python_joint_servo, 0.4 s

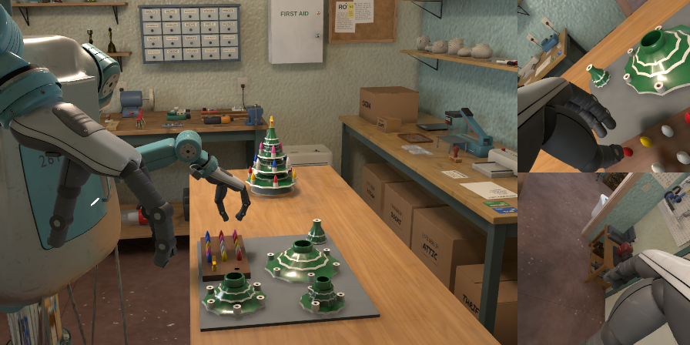R joints 48 67 -17 119 68 -96 33, 429 -371 413, 0 0 -100, 100 0 0, 96, tips 15 -12 123, 21 106 124, 4 106 125. L joints -31 16 38 126 22 -69 16, 247 491 111, 0 0 -100, -83 -56 0, 20, tips 16 -29 124, 24 -64 125, 6 -64 125. Torso joints 510. Base. Camera 707 -797 619, -28 92 -28, 96 28 -2
right.servo_j([0.837, 1.174, -0.288, 2.077, 1.179, -1.672, 0.576])
right.gripper.move(0.096)
right.move_thumb(0.015, -0.012, 0.123)
right.move_index(0.021, 0.106, 0.124)
right.move_middle(0.004, 0.106, 0.125)
left.servo_j([-0.533, 0.279, 0.663, 2.201, 0.390, -1.209, 0.271])
left.gripper.move(0.020)
left.move_thumb(0.016, -0.029, 0.124)
left.move_index(0.024, -0.064, 0.125)
left.move_middle(0.006, -0.064, 0.125)
torso.move(0.510)
base.move(0.000, 0.000, 0.000)

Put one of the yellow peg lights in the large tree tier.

right.servo_j([0.837, 1.173, -0.289, 2.075, 1.179, -1.671, 0.575])
left.servo_j([-0.504, 0.259, 0.627, 2.158, 0.339, -1.180, 0.281])
left.move_thumb(0.015, -0.029, 0.124)
left.move_middle(0.006, -0.064, 0.126)
